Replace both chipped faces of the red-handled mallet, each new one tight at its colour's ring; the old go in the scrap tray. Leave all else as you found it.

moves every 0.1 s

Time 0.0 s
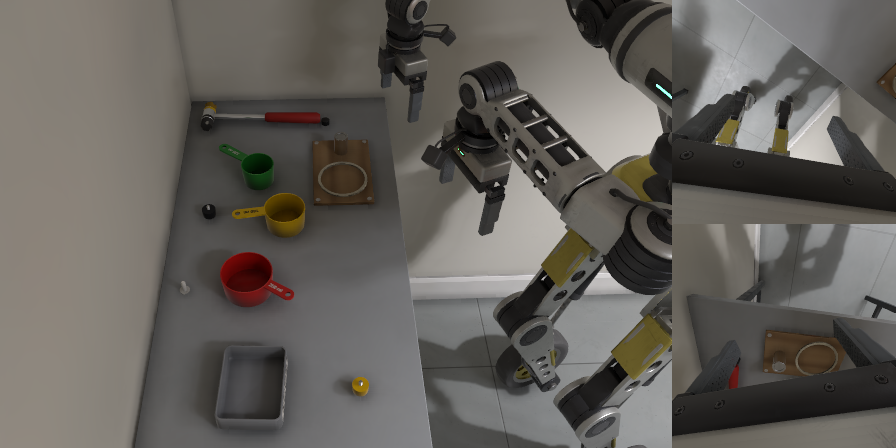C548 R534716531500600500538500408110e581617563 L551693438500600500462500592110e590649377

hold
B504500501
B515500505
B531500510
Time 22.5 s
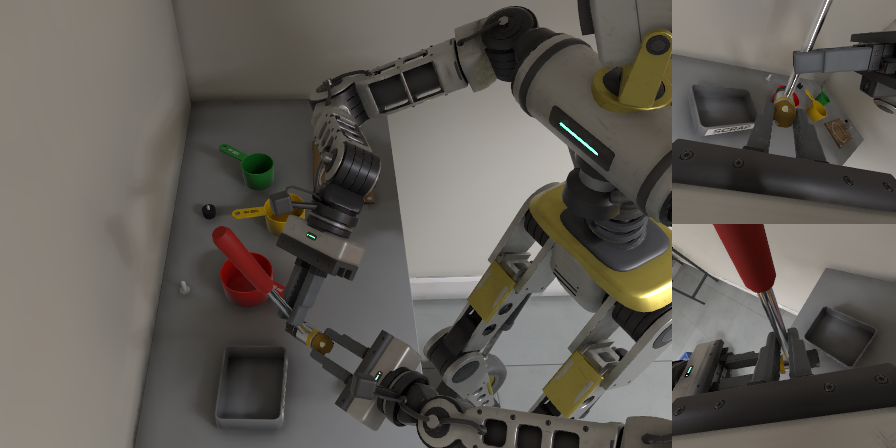C548 R485694384461565435431526568011e503684487 L496703382431526568551450570024e593656320

L500500500537486464500
L500500500537486464500
L500500500536486464500
L500500500536486464500
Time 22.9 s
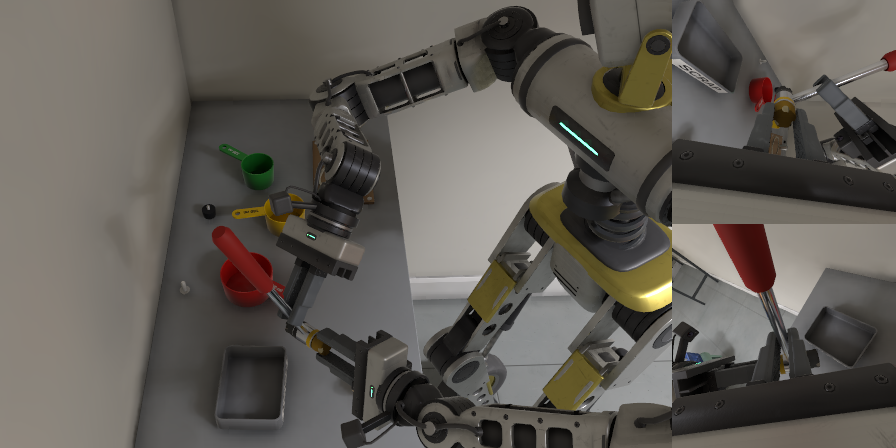C548 R485694384461565435431526568011e503684487 L496703382431526568498406533024e590651321

L500500500537486464500
L500500500537486464500
L500500500536487464500
L501500500534488467500e491486507
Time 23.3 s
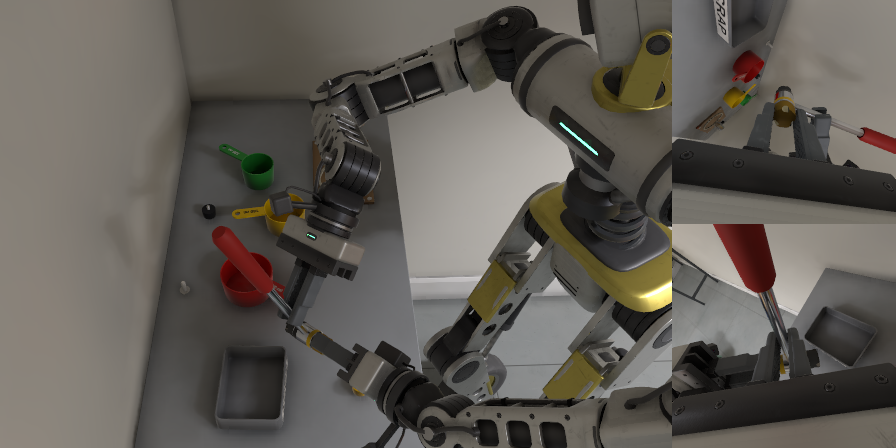C548 R485694384460565435432526568011e503684487 L496703382432526568446419476024e587645324

L500500500521492479500
L500500500508497492500
hold
hold
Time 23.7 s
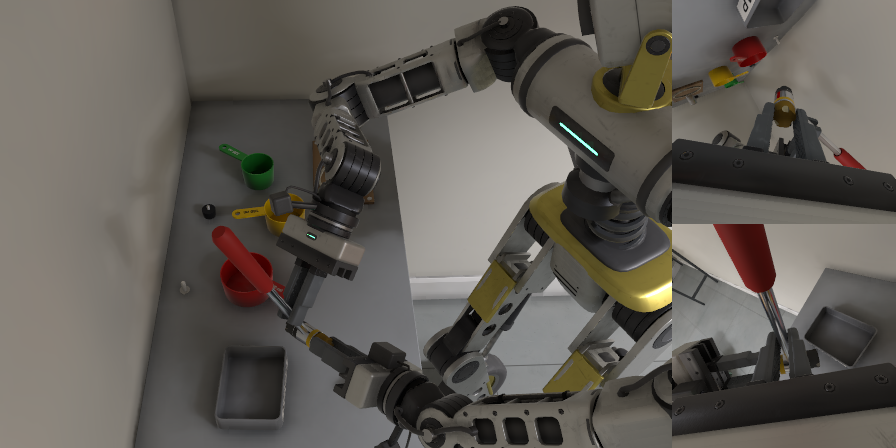C548 R485694384460565435432526568011e503684487 L496703382431526568435437458024e585642325

hold
hold
L501500500
L501500501
L501500501
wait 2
L501500500500500500513
hold
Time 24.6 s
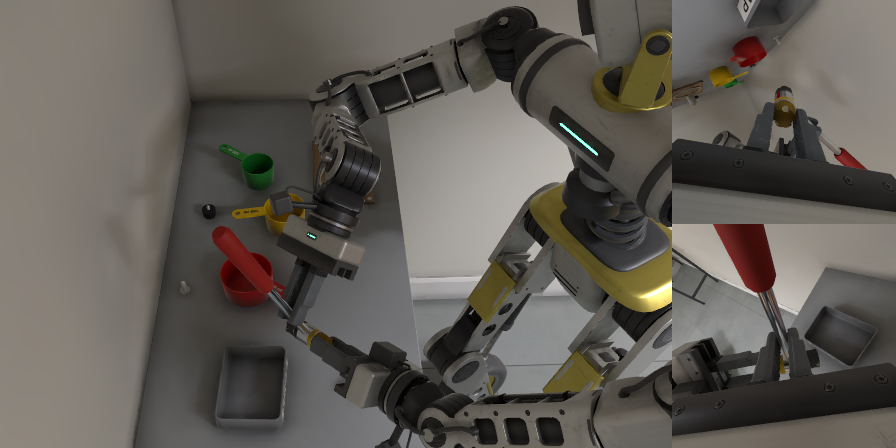C548 R485694384461565435431526568011e503684487 L496703382431526568435437458035e586643325

hold
hold
L500500500491503509500
L500500500476509523500
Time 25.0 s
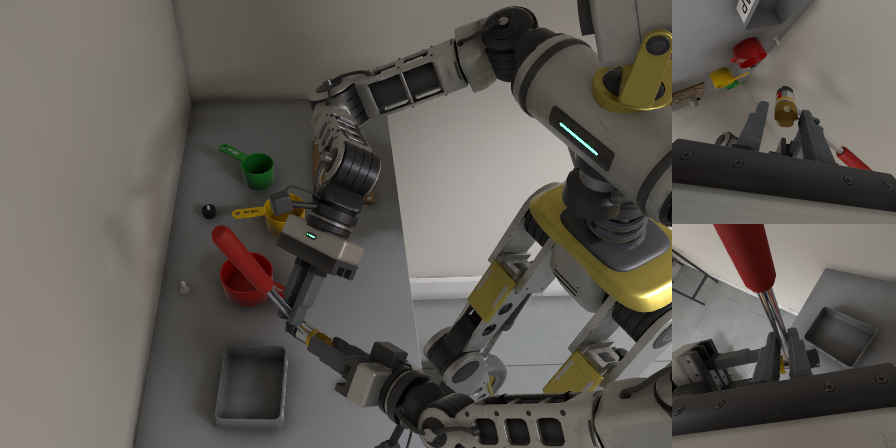C548 R485693384460565435432526568011e503684487 L496703382431526568437432462037e586643324

L500500500467513532500
L500499500464514536500
L500500500463513536500
L500500500463513536500
